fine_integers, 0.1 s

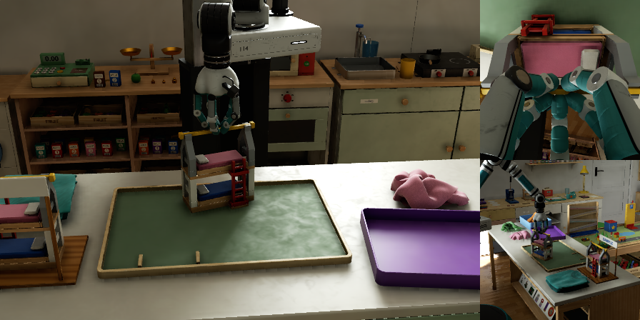R 476 -261 204, 0 -1 -100, -83 -56 0, 9, tips 0 -15 146, 15 -5 145, 6 12 145, -5 6 142, -15 -3 145. Base. Camera 1607 -716 703, -82 37 -43, 41 91 0
47559,-26086,20420,27743,-14671,76,900,0,-1535,14551,1470,-483,14500,628,1242,14500,-516,643,14157,-1475,-281,14479,0,0,0

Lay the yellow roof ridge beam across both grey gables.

47537,-26094,20260,27740,-14669,88,0,-100,-724,14135,699,403,13912,926,152,14107,-362,529,14002,-582,-945,14090,5,2,0
